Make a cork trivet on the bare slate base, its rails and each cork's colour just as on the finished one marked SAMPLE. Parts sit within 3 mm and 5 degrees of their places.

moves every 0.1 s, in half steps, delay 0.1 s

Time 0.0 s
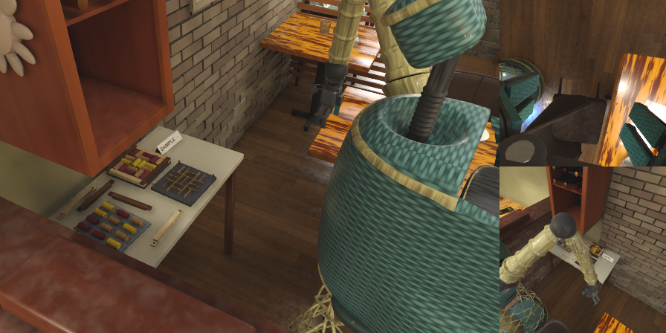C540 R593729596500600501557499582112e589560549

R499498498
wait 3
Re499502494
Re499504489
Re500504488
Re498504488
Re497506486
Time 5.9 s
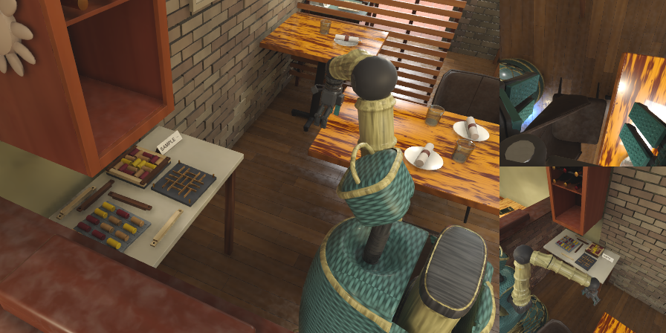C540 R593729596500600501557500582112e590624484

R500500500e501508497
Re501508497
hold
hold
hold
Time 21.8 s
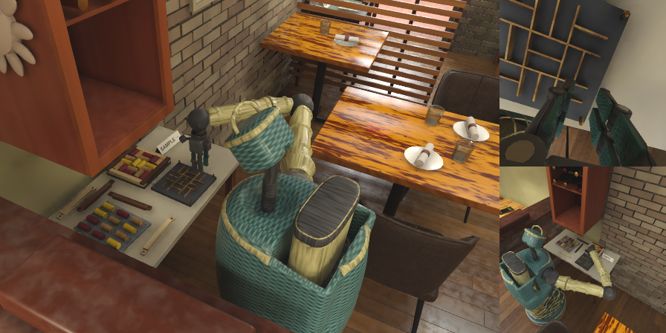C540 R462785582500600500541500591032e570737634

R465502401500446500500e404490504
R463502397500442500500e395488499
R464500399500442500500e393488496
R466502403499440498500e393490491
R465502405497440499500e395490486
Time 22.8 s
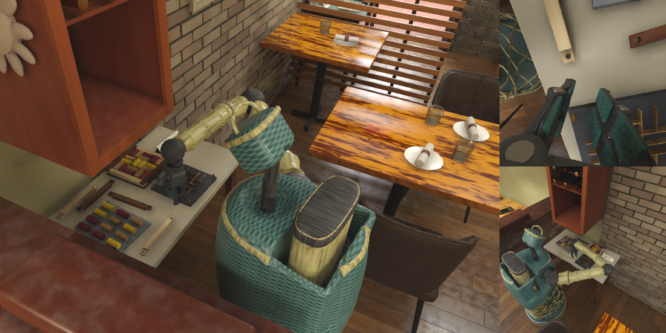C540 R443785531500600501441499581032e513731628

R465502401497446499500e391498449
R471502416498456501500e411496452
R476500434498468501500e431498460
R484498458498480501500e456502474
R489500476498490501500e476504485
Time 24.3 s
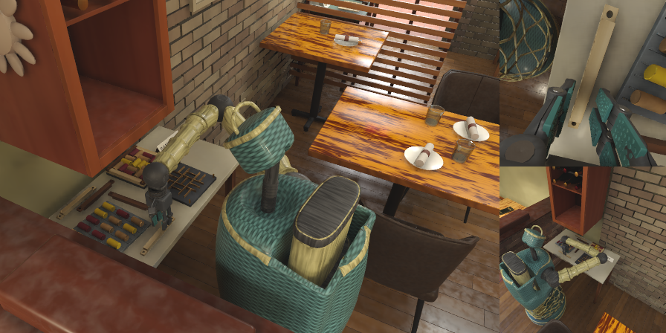C540 R433790504500600500410500543032e483732614

R500526500
R500514500
hold
hold
R499500498500500500478
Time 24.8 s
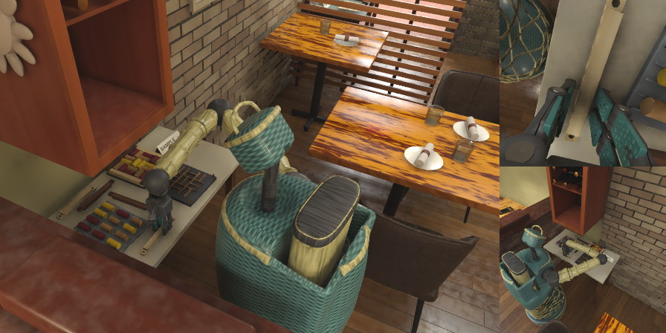C540 R433797504500600500410500543032e482736614

hold
hold
hold
hold
hold
R502488499
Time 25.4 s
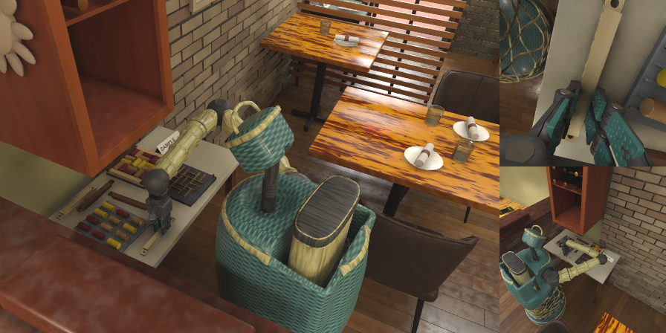C540 R433797504500600500410500543019e482736614

R502472499e503488501
R502450504e506478499
R504438512500504500500e520464507
R515442544500520500500e553468526
R527456576499538498500e588478546
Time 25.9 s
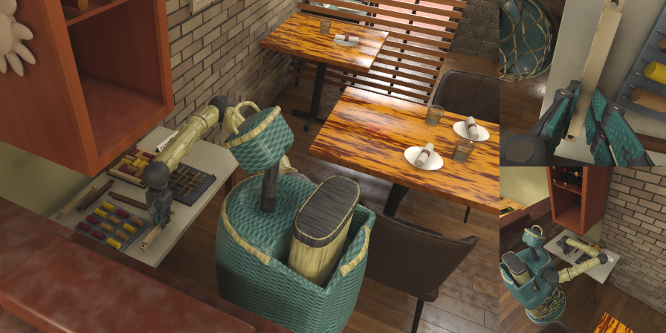C540 R434788505500600500410500544019e484731614

R534478597499550498500e609492555
R536494601500556500500e613504550
R536502601502558499500e616506547
R535506599502558499500e614506539
R534506597502558499500e613508533
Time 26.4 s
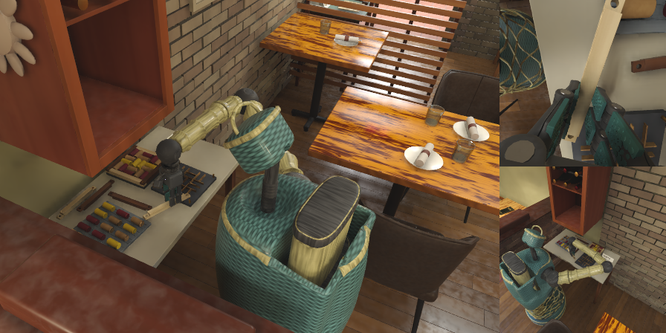C540 R442782530500600499439501579019e513729628

R535504595502560499500e609512525
R534502593502560499500e606512520
R532504594500558500500e608512515
R531504597500558500500e605514509
R535504599502558499500e603516506
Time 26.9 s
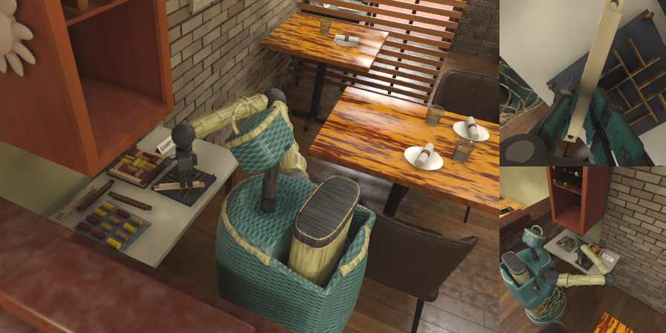C540 R452783556500600499490501599019e543733634

R536506601502558499500e598518500
R534504597502554499500e591516496
R528502582502542499500e572514495
R522502563502532499500
R515502540502520499500
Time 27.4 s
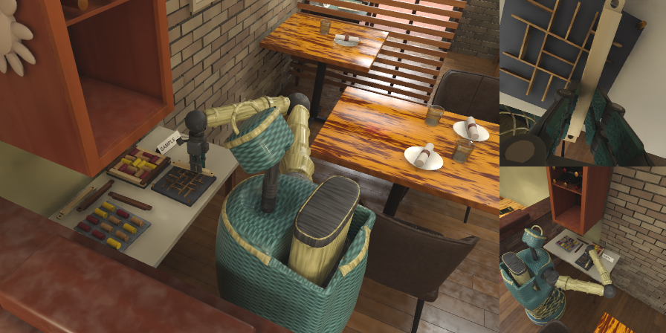C540 R461784582500600499539501592019e569737634

R508500523502510499500
R501500511
hold
hold
hold
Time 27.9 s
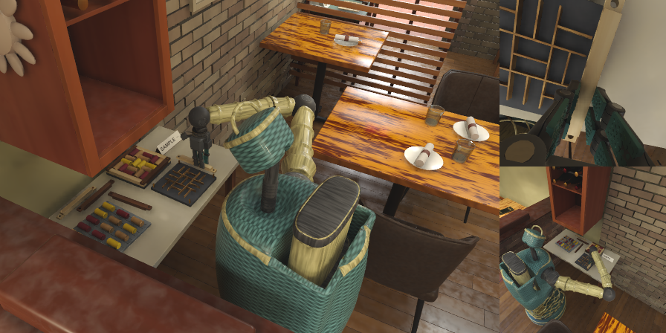C540 R463785589500600500548500588019e574738634

hold
R499498498
hold
R497498499
hold
R499498498
hold
R499500498
R500510500
R500522500
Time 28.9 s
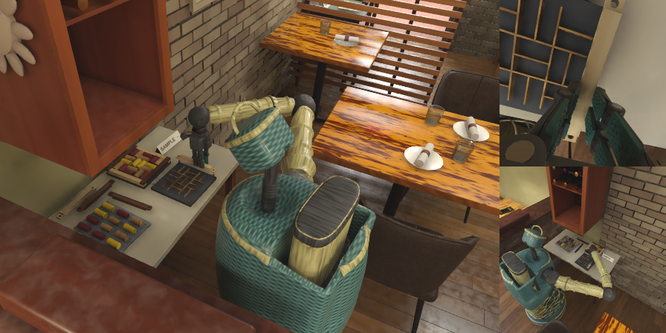C540 R463785588500600500548500588019e573738634

R500524500
R499522498
R501520497
R501520497
R500514500
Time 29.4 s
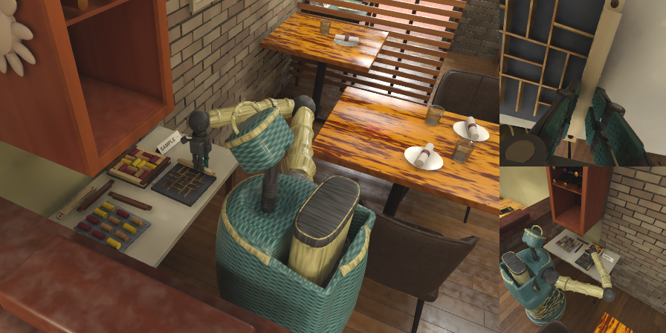C540 R463791589501600500548500588019e574739634

R500508500
R500504500
R499502498501502502510
R499500498501502502506
R500500500500500500500
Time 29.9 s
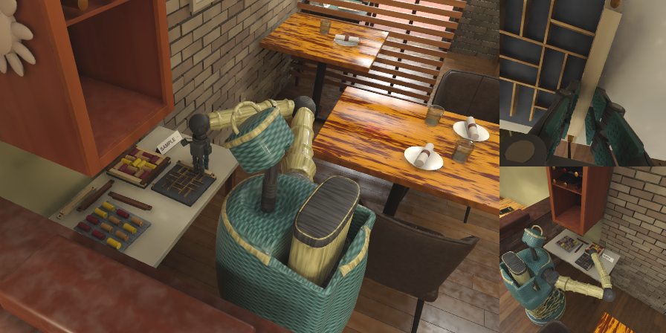C540 R463793589500600500548500588023e574740634

R500500500
R499498498
R499486498
R496472497e494500501
R482460492500494500500e477494503
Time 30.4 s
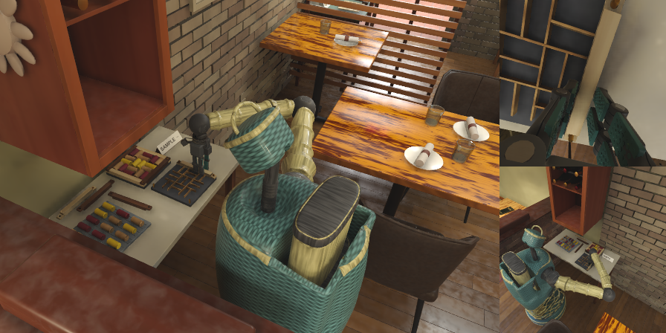C540 R463792589500600500548500588025e574740634

R459458483500486500507
R427468473500476500500
R403482463500468500500
R392496460500462500500e376488501
R392500460501458502500e379492495
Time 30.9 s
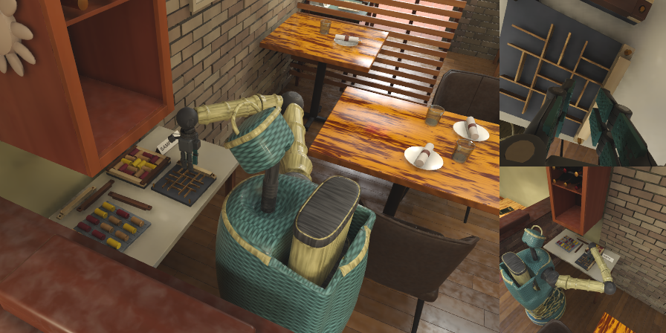C540 R448784583500600499533501594032e556735635

R394504459501458502500e383494490
R394502459502456504500e387494484
R392502460502454504500e388496478
R392502460502454504500e394498475
R392502460503454505500e395500470
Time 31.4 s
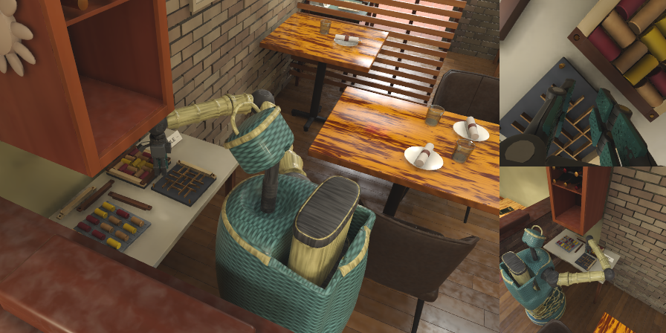C540 R419784573499600500493500600032e524733631

R392502460503452505500e397500465
R392502460505452504500e400502461
R392502460505454504500e405502458
R392504460503454505500e407504454
R393504462504454503500e409500449
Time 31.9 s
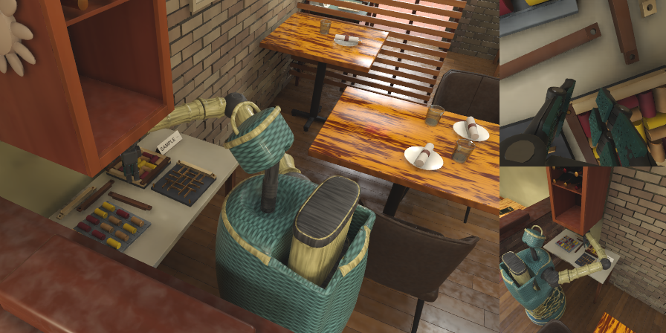C540 R390785562497600502451497587032e496733621

R393502462504456503500e412502445
R392502460504458503500e411504439
R395502461504460503500e416504436
R399502464504462503500e418504433
R413502469504470503500e434504440
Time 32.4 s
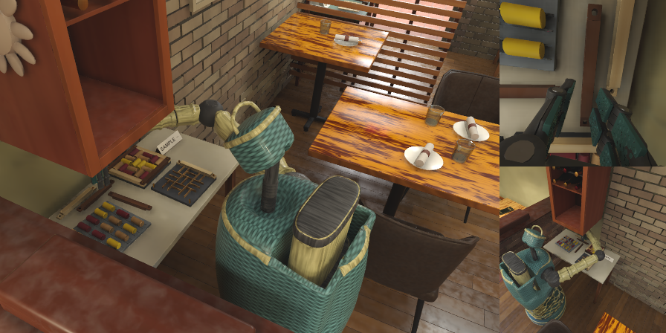C540 R361785551495600502420495560032e471734605

R433502477504478503500e448500450
R456502485501486502500e470504469
R476500493501492502500
R490500499
R497500499
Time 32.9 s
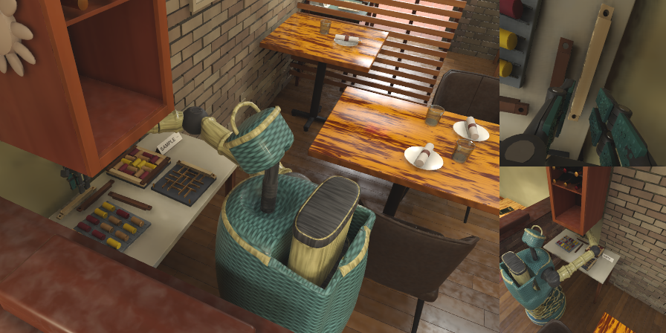C540 R345786545495600502410494544032e458734593

hold
hold
hold
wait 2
R501500502
hold
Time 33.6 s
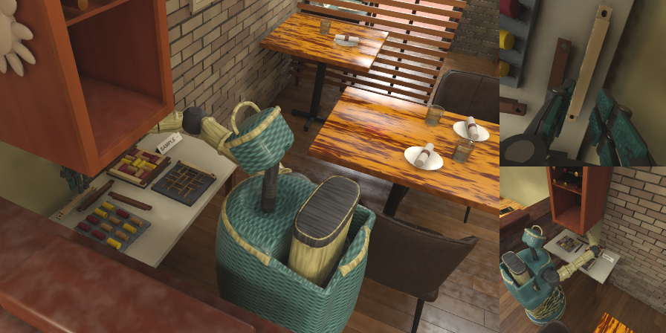C540 R345786545494600503410493544032e458734593

hold
hold
R500520496
R499542494
R499550494e496526500
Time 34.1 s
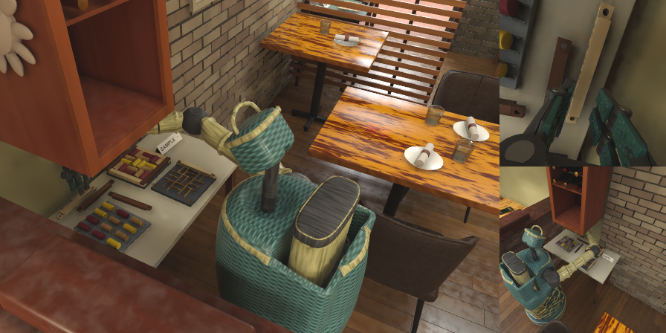C540 R345789545494600503410493544032e458735593

R501542497e499526503
R502526499e499520503
R500514500500500500478e501510502
hold
hold
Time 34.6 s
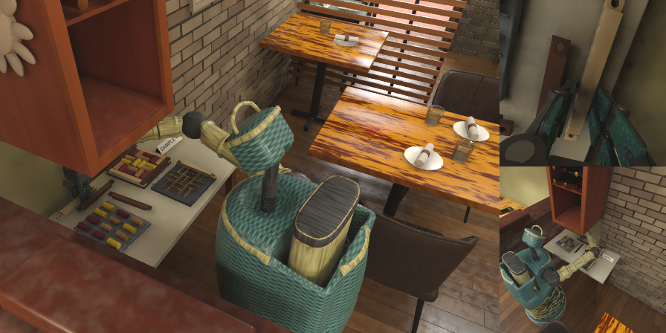C540 R345797545494600503410493544021e457740593

hold
R500496500
R500486500
R502472499
R506448499e505476502
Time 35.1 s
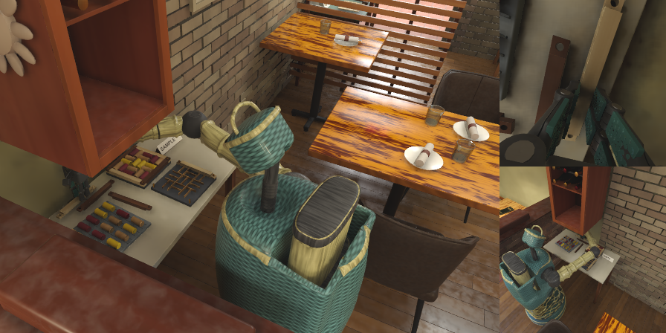C540 R345795545494600503410493544019e457739593

R516434500500496500500e514468509
R554440507500478500500e537472535
R591458513502458499500e564484561
R613482516501444497500e579496571
R617498514500438496500e583504569
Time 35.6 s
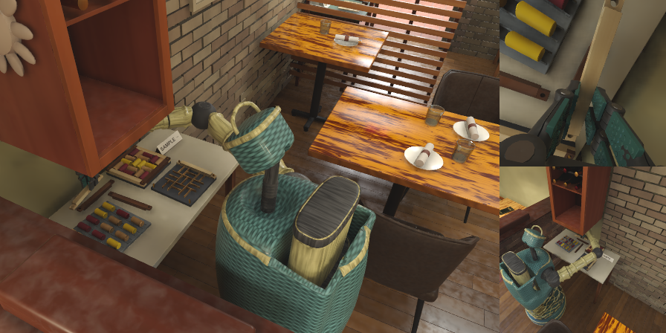C540 R359782546492600503403492524019e466733601

R614504514501438493500e581508563
R613504516502436495500e577508554
R611506516503436494500e580510552
R611506516502436492500e576508545
R611506513501436493500e580510543
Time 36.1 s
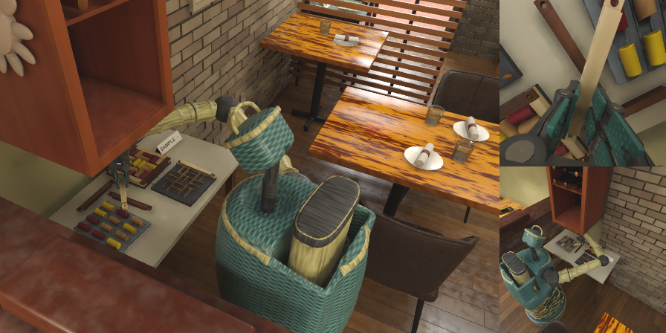C540 R389783550494600501406495465019e488734617

R614506514501436493500e584514541
R615506515501438493500e587516540
R612506515498442492500e586512533
R597506511499452494500e575508526
R575506509500466496500e561510520
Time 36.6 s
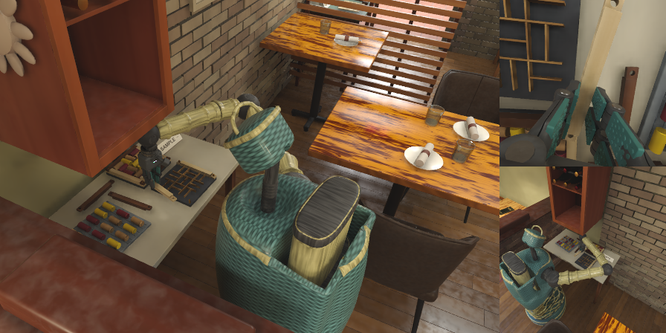C540 R419784554498600500440499420019e512737628

R548504506500478496500
R529502503498488496500
R512500501499494498500
hold
hold
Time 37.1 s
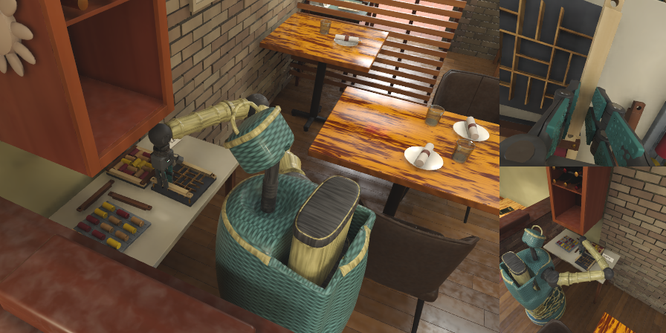C540 R429785555500600499452499412019e522738631

R499512498
R501524497
R501526497
R499522498e498518501
R499520498
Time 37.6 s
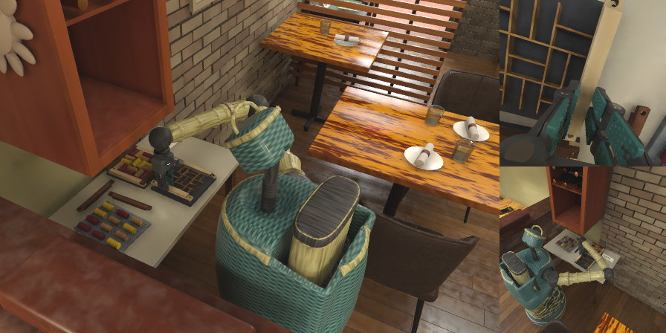C540 R429789555500600500452500412019e522740632

R499528498
R499532498
R498534496
hold
R498532496499500498510
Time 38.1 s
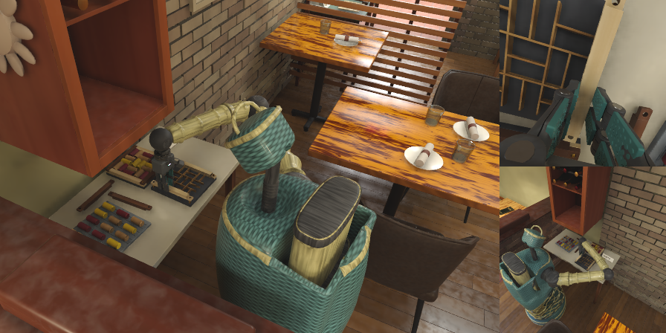C540 R429790555499600500452500412019e522741632

R498530496499500498506
hold
hold
R501492497
R500486500
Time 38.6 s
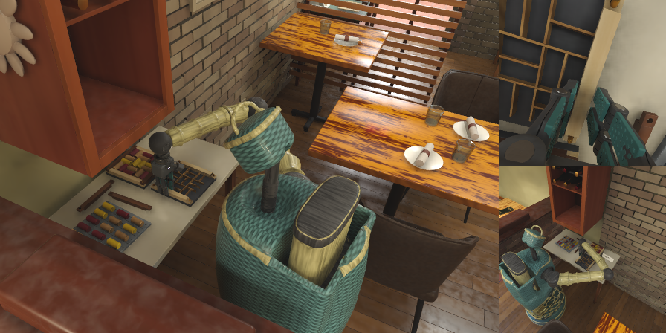C540 R429794555500600500452500412026e521743632

R496474500
R474462494500498500500
R449462484500496500506e448482483
R416476475500494500500e421492475
R394490471500494500500e401494464
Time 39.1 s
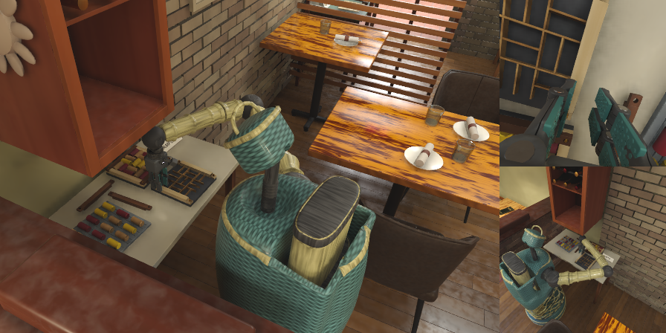C540 R421786553500600499454500411032e516739630

R385500468500494500500e395498456
R388504469501494502500e404504456
R406506473501494502500e418500458
R427504478501496502500e438498465
R454502486e464500479
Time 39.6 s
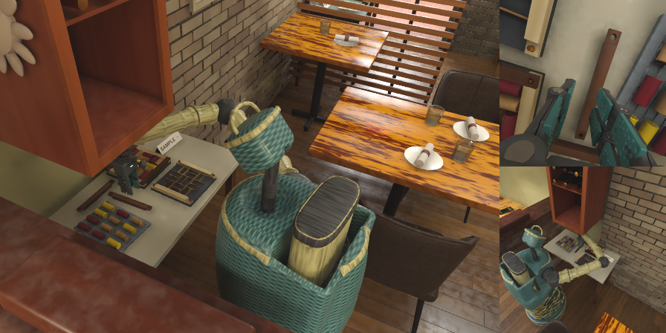C540 R393786545501600499459500409032e490738619

R474502494e480502488
R489502497501498502500
hold
R500500500
hold
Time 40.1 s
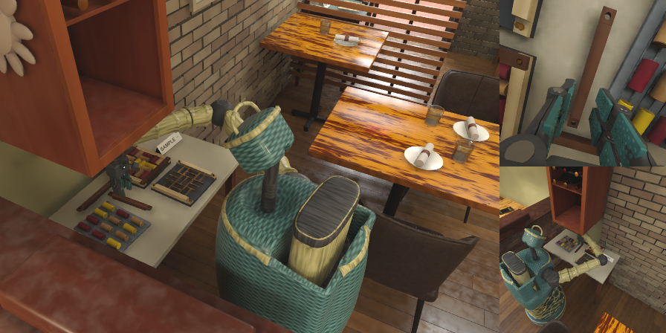C540 R388786543500600500460500408032e484738615

R500504500
R500522500
R499540498
R499546498e502524504
R500540500e502526504
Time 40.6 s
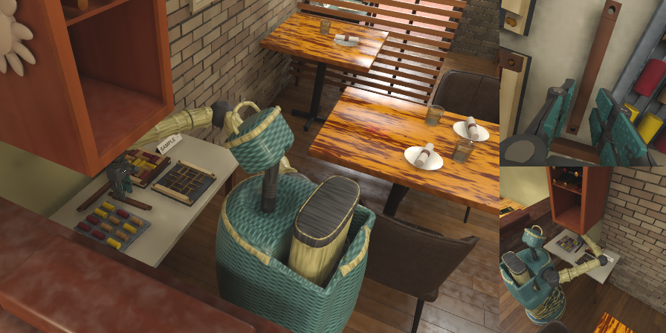C540 R388793543500600500460500408032e484741615

R500526500
R500512500500500500479
R501504497
hold
hold
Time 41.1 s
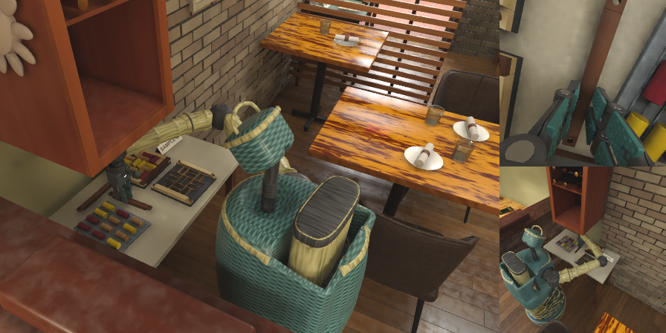C540 R388797543500600500460500408019e484743616

R500498500
R500488500
R500474500
R503452501e502480499
R513438502500504500500e512474505
R545442512500522500500e538474520
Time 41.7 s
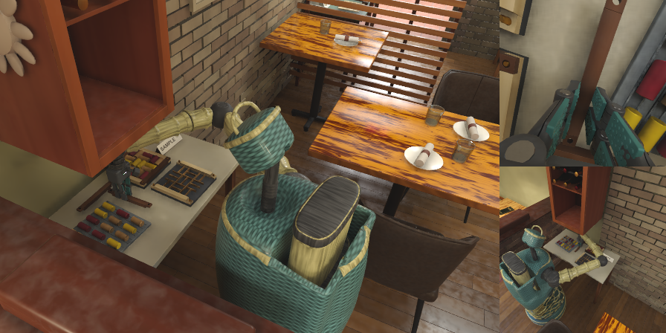C540 R388791544500600500460500408019e484740616

R577454520500540500500e567478537
R597478528499552498500e581484541
R601494527499556498500e588492541
R598504527499558498500e589502539
R597506528499560498500e588498532
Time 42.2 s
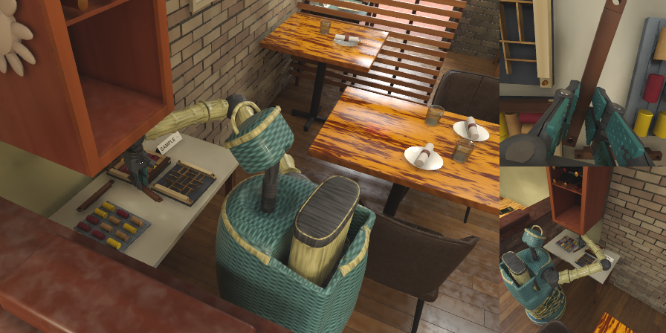C540 R408782549499600500430499429019e502735624

R594506527499560498500e588496528
R592504523499560498500e588498525
R592504523499560498500e588500521
R591506526499558498500e595502520
R593506525499558498500e597504516
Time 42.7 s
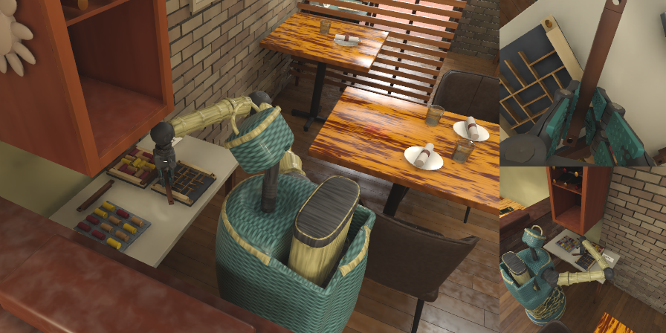C540 R433783556499600500403499477019e527735632

R596506526499560498500e604504512
R598504527501558497500e607508509
R598504527501556497500
R585504523499546498500
R566504517499534498500
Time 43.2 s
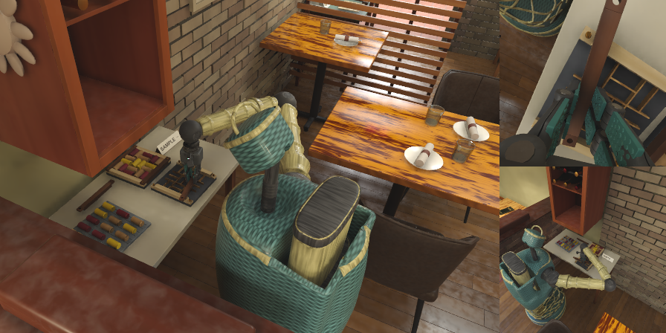C540 R459784563499600500405499531019e555737635

R542504511499522498500
R524502507499512498500
R511500503501506497500
hold
hold
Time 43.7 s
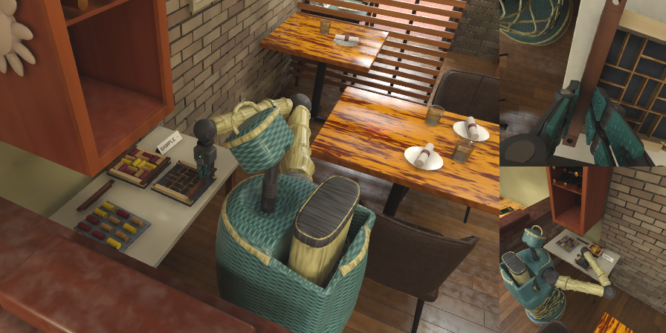C540 R470785566500600499412500548019e569738634

hold
R500510500496500502500
R498522501493500504500
R500524500
R500520500497500504500
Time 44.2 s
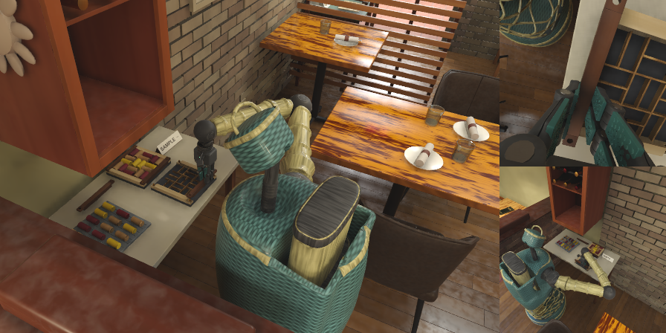C540 R470787566499600497412501548019e570739634

R500514500
R500510500e503512501
R501508502
R501510502499500498500
R501512502499500498500
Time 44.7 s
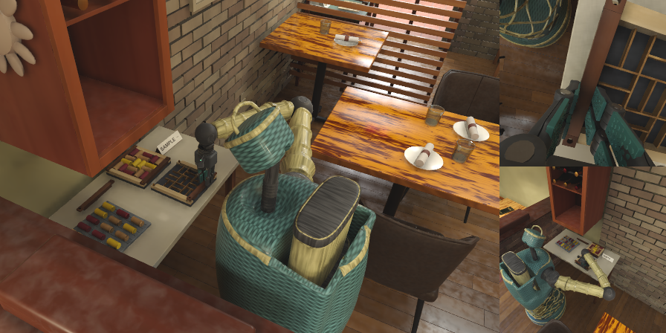C540 R470791567498600497412500548019e571741634

R500514500502500499500
R500516500
R499520498503500496500
hold
hold
